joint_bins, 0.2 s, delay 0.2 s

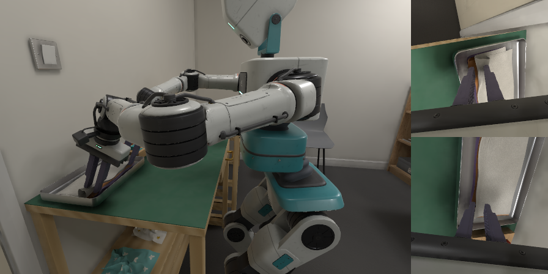R joints 93 4 -101 79 -110 77 -4, 573 18 39, 42 -6 -91, 90 -12 42, 20. L joints 83 44 -87 96 67 -71 -42, 595 205 38, 42 -6 -90, 90 -11 43, 20. Torso joints 262. Base. Camera 224 706 357, 6 -95 -31, -100 -7 -1

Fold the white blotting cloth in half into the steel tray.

133 129 131 133 131 133 130 48 132 131 131 134 131 123 129 48 128 128 128 128
